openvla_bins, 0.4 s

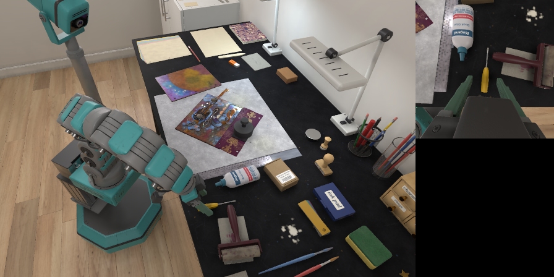R -6 192 789, 39 53 75, 26 72 -64, 57. Camera 1513, 1 -66 -75

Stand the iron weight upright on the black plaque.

98 86 102 128 127 129 255
